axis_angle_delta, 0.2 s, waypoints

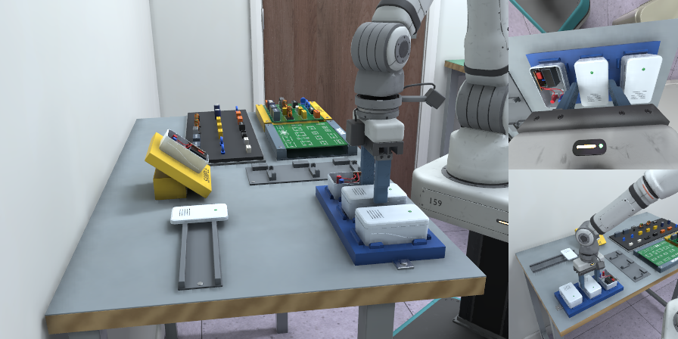R 481 9 883, 0 0 -100, 60 80 0, 57. Camera 1133 454 1200, -62 -70 -34, -74 67 -3

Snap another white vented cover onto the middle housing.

position: 0.0 0.0 0.0; rotation: 0.54 0.84 -0.03 0.3; gripper: 6.7
